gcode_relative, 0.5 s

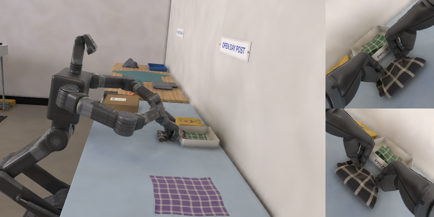R 607 -28 18, 4 21 -98, 95 30 10, 0, tips 16 38 125, 21 51 126, 4 51 126, -13 47 121, -28 49 109. L 607 61 20, 4 -20 -98, -95 29 -9, 0, tips 16 -40 125, 22 -51 126, 4 -50 126, -12 -47 122, -28 -49 110. Base. Camera 345 -1675 674, 12 95 -28, 99 -9 10

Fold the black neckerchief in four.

T1 G91 G1 X-9.1 Y-1.4 Z52.6 A0.0 B-1.0 C0.0 S0.0
T1 M100 (thumb) 0.1 5.8 -1.9
T1 M100 (index) 0.0 -2.7 -1.1
T1 M100 (middle) 0.5 -2.1 -1.8
T2 G91 G1 X-8.7 Y0.4 Z48.7 A0.0 B-1.1 C0.0 S0.0
T2 M100 (thumb) 0.5 -5.5 -2.8
T2 M100 (index) -0.8 2.9 -1.2
T2 M100 (middle) 0.5 0.5 -0.9
